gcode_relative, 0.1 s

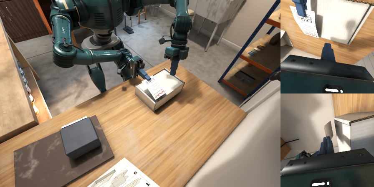R 555 -37 125, 100 5 -9, -9 1 -100, 0. L 620 62 167, 27 -21 -94, 3 98 -21, 0. Base. Camera 903 -378 610, -47 41 -78, 60 80 5

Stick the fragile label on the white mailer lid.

T1 G91 G1 X-2.9 Y12.6 Z-1.1
T2 G91 G1 X0.8 Y-11.3 Z-3.9 A-0.1 B0.0 C0.3 S0.0
